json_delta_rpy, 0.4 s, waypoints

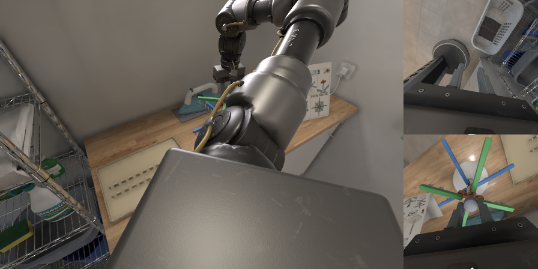R 155 -733 1190, 0 0 -100, 85 53 0, 32. L 372 189 1024, 0 0 -100, 87 -50 0, 32. Head -74 46. Camera 73 -77 1626, 19 -67 -72, -96 -28 0

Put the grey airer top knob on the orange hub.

{"right": {"position": {"x": -1.7, "y": -0.7, "z": -0.3}, "rotation": {"roll": 0.0, "pitch": 0.1, "yaw": -30.2}, "grip": 0.00}, "left": {"position": {"x": -0.5, "y": -0.2, "z": 0.3}}, "head": {"pan": 0.1, "tilt": 0.0}}
